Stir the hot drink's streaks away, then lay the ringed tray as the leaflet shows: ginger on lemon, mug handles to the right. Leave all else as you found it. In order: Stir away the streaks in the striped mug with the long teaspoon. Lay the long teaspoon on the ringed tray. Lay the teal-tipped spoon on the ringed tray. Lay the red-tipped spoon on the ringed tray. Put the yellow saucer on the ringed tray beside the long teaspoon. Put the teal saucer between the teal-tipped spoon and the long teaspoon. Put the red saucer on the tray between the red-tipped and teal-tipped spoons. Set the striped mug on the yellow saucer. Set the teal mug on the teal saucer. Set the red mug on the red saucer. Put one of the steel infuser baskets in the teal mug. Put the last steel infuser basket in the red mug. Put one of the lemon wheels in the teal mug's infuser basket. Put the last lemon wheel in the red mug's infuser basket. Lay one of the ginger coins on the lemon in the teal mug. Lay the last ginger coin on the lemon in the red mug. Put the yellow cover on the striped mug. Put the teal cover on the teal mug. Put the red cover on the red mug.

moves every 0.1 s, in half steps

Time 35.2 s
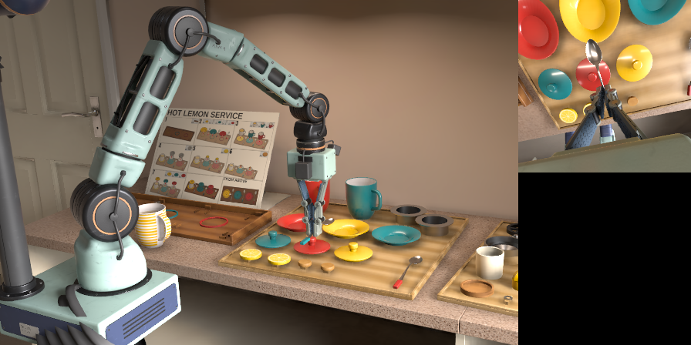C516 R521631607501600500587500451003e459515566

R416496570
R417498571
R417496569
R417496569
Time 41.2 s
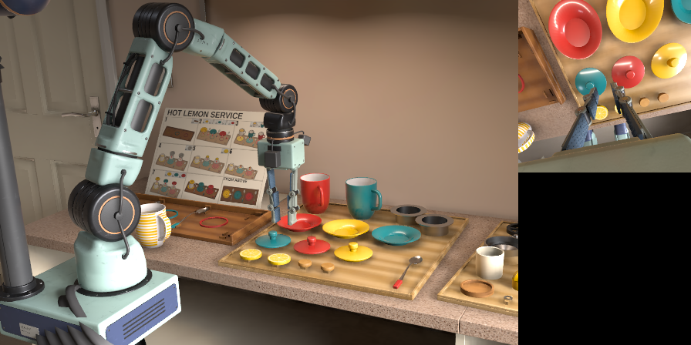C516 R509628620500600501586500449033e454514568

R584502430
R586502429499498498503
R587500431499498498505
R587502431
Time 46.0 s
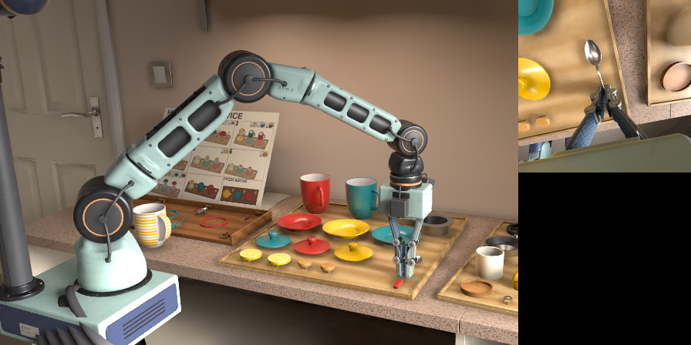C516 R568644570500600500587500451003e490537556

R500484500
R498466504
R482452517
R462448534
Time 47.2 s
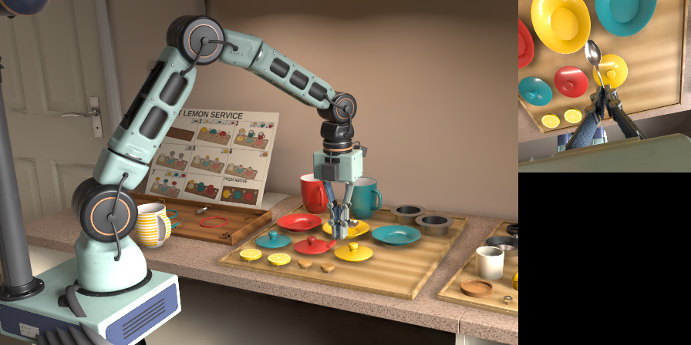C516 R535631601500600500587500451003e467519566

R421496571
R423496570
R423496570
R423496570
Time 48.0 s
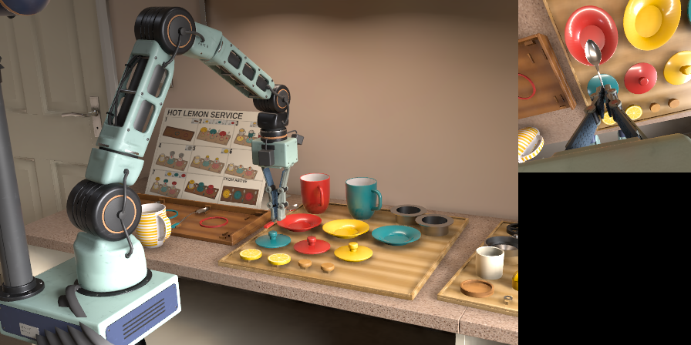C516 R501629632500600500586499450003e452515575

R424496572
R424498572
R425498569
R430502563
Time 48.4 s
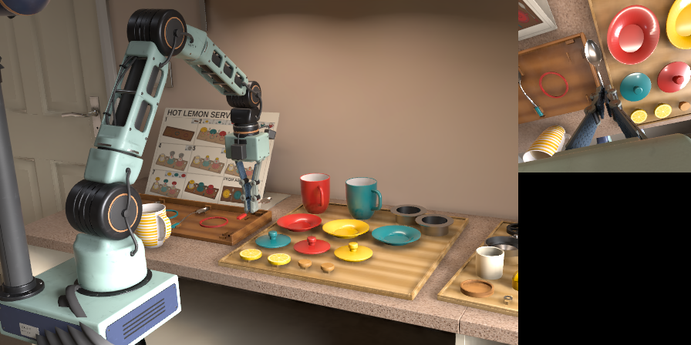C516 R485629648500600500586499450003e447517581

R448514546
R468526528
R486522512
R497510502
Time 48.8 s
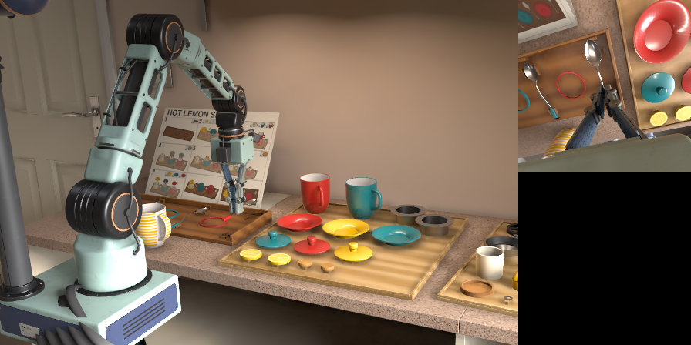C516 R477633656500600500587500450003e446519586

R502502499
R502500499500502500500
hold
R500500500
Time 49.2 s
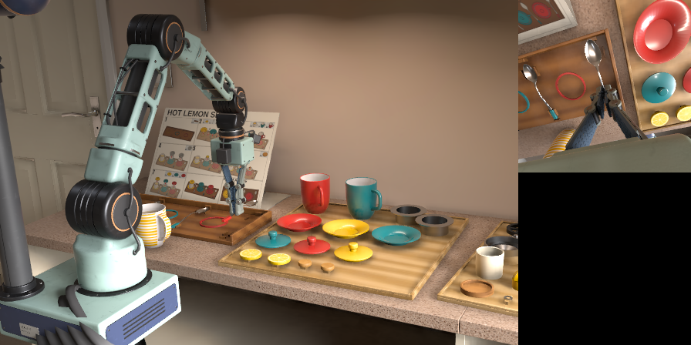C516 R477633656500600500586500449003e446519587

hold
hold
R499512498
R501526497
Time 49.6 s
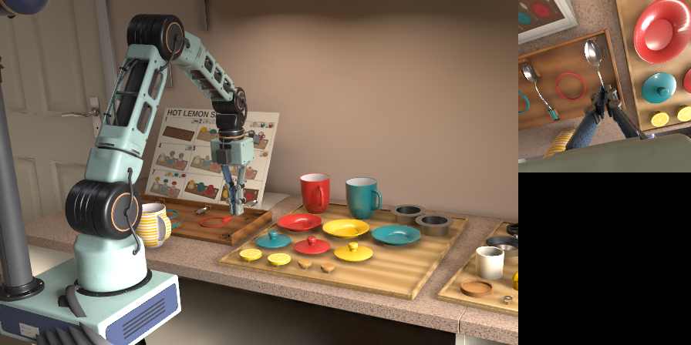C516 R477634656500600500586500449003e446519587

R501534497500502500500
R501534497
R499528498
R500520500
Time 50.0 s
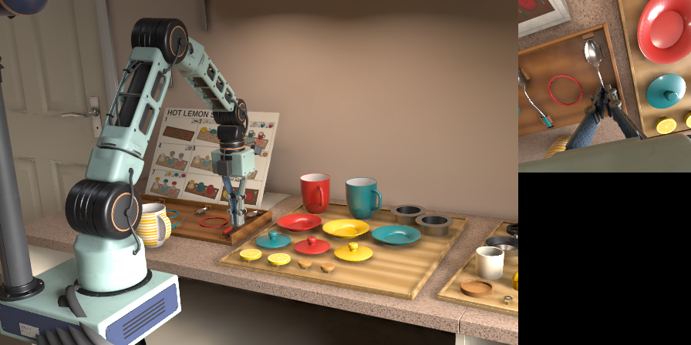C516 R477641655500600500586500448003e447521589

R500510500
hold
R500500500
hold
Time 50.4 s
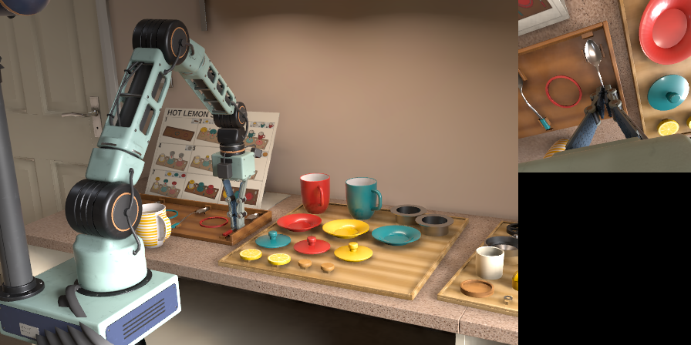C516 R477643655500600500586500448003e448522590

hold
R500500500500500500510
R500500500500500500509
hold
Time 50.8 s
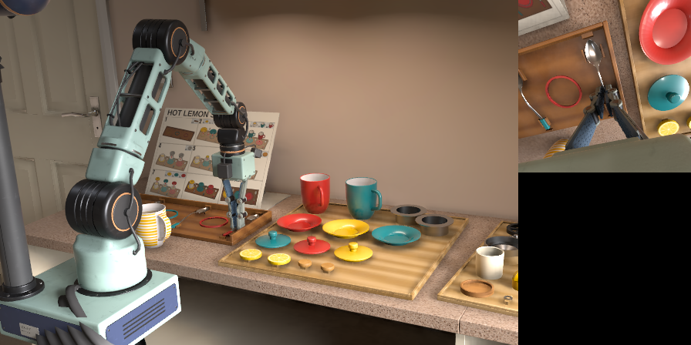C516 R477643655500600500586500448011e448522590

hold
hold
hold
R500484500
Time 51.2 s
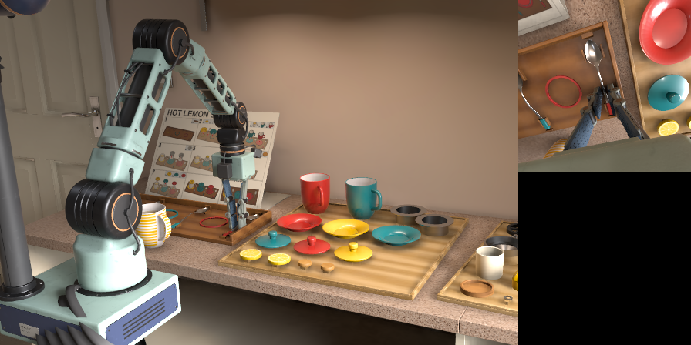C516 R477643655500600500586500448015e448522590

R506466499500498500512
R529452495502492499500
R557450487505484497530
R581462481508476498500
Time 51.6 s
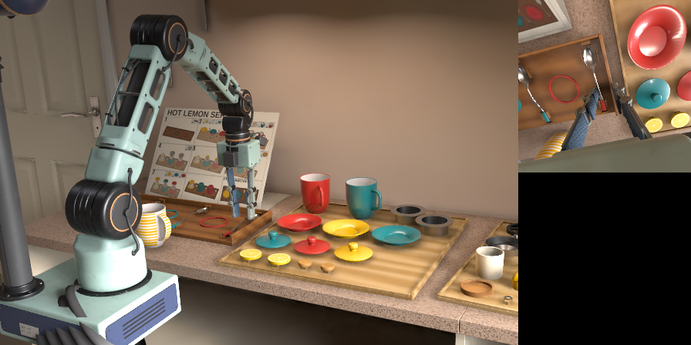C516 R483633654501600502589500454039e448519585

R598476478508472498527
R606484476508470498500
R604488477508468498533
R604488477510468497500
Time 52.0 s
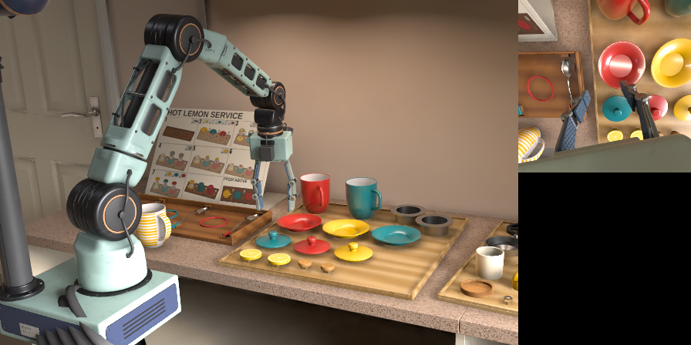C516 R505629648502600508597500475077e457520580

R606488476510470497527
R604486477511470498500
R603488478509470499531
R603490478509470499500
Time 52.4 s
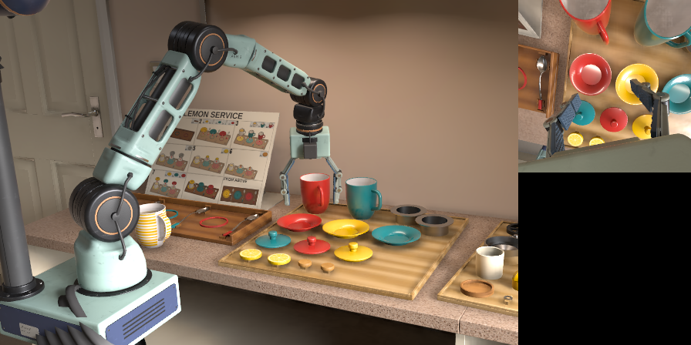C516 R528626643500599515600500498115e469525575

R595492477509472499515
R573498483507478500500
R551506489506486499500
R524510498503492498500
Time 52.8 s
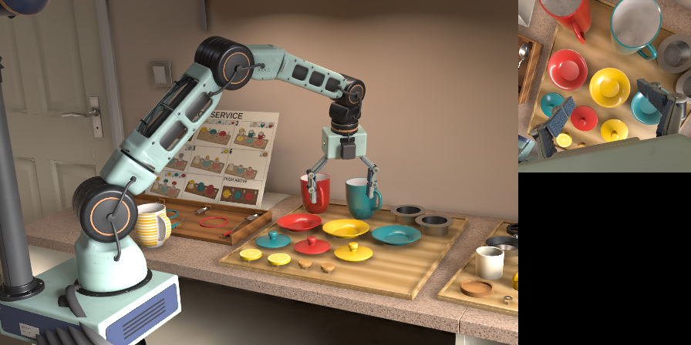C516 R544626638497598520599500515130e480533572

R508506498
R500502500500500500500
hold
hold
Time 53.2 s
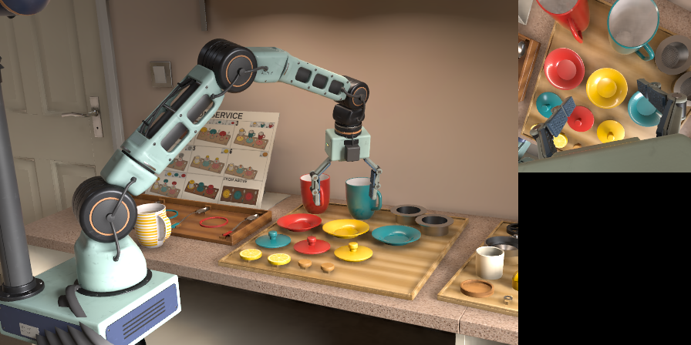C516 R545626638497598521599500516130e481534572

R499514498
R501528497
R501546495
R502556496
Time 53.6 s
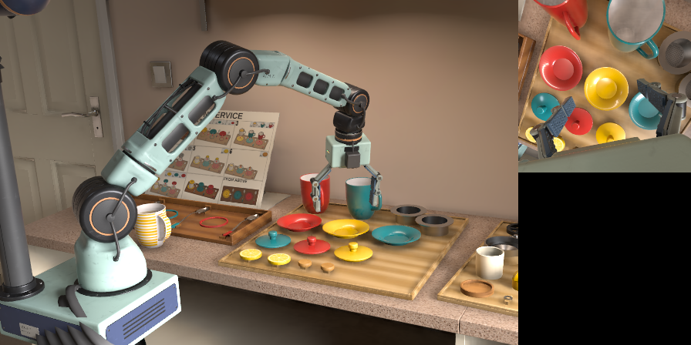C516 R546632638497598521599500516130e483535572

R501558497
R500548500
R499536498
R500526500
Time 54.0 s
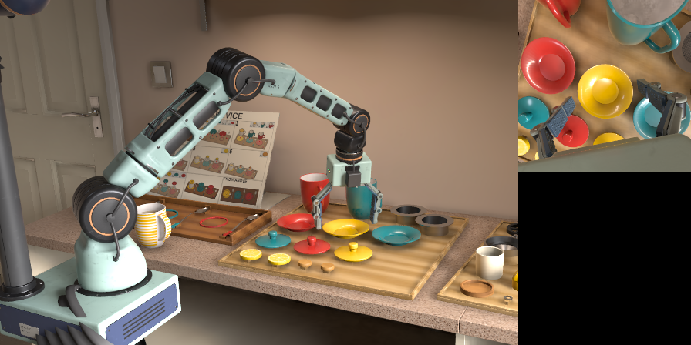C516 R546643637497598521599500516130e485539573

R500512500
hold
hold
R500500500500500500479
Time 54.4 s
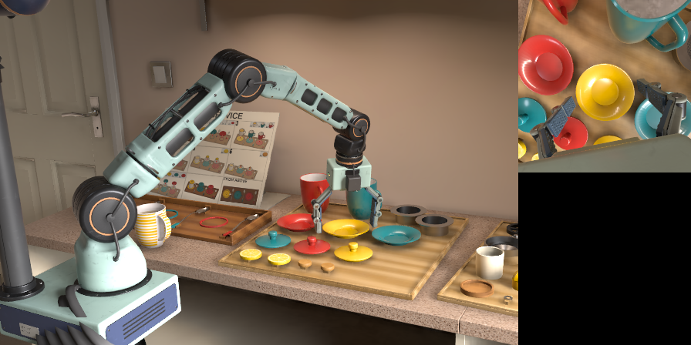C516 R546644637497598521599500516130e486539573

hold
hold
hold
hold
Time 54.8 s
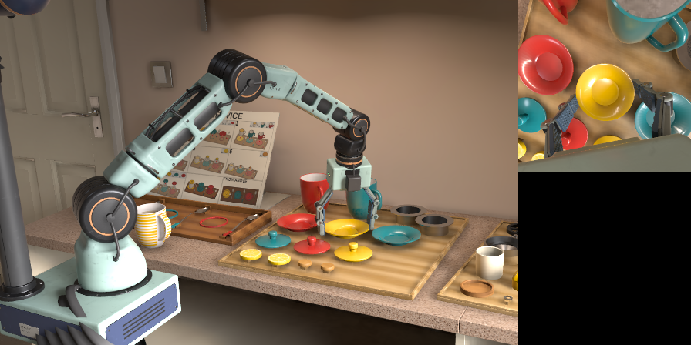C516 R546644637497598521599500516113e486539573

hold
R500500500500500500495
hold
hold
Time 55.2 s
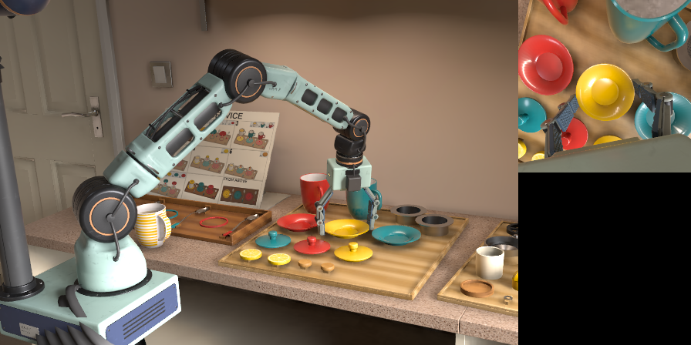C516 R546644637497598521599500516113e486539573

hold
hold
R498486501
R493470504
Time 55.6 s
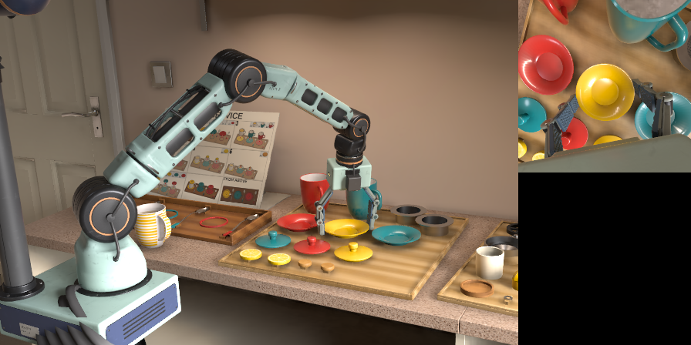C516 R546644637496598521599500516113e485539573

R471462514
R447464524500496500500
R422472533500494500500
R412480540500494500500
